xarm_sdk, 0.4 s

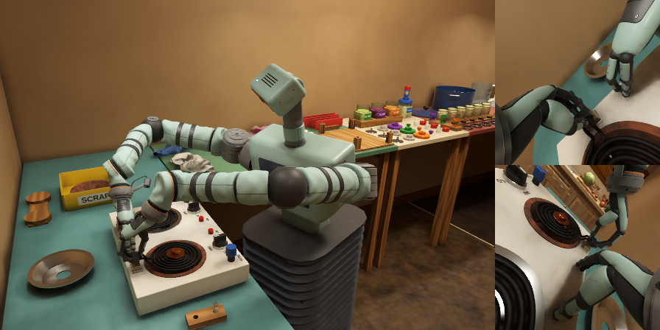R 550 -213 73, 1 2 -100, 49 87 2, 79, tips 13 -7 104, 20 86 105, 6 85 106. L 600 -94 102, 0 0 -100, -94 33 0, 11, tips 14 -31 104, 24 -54 104, 6 -55 105. Base. Camera 981 645 663, -68 -63 -37, -69 73 1
right.set_servo_cartesian([550.2, -212.8, 73.3, 178.7, 0.2, 150.4])
right.set_gripper_position(835)
right.move_thumb(12.6, -6.6, 104.1)
right.move_index(19.9, 85.7, 105.5)
right.move_middle(6.0, 84.7, 105.8)
left.set_servo_cartesian([600.4, -93.9, 101.5, 180.0, -0.3, -109.5])
left.set_gripper_position(117)
left.move_thumb(13.9, -30.8, 104.2)
left.move_index(23.7, -54.2, 104.3)
left.move_middle(6.1, -54.8, 105.4)
base.move(0.0, 0.0, 0.0)

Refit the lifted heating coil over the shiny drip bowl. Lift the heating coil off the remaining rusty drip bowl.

right.set_servo_cartesian([549.7, -213.6, 67.7, 179.9, 0.0, 150.3])
right.set_gripper_position(845)
right.move_thumb(13.0, -5.9, 104.1)
right.move_index(19.9, 85.6, 105.6)
right.move_middle(5.3, 87.4, 106.6)
left.set_servo_cartesian([599.2, -93.0, 114.2, 179.9, -0.3, -109.6])
left.set_gripper_position(0)
left.move_thumb(20.8, -74.0, 71.4)
left.move_index(16.7, -33.4, 96.0)
left.move_middle(4.0, -30.2, 91.3)
base.move(0.0, -0.1, 0.0)
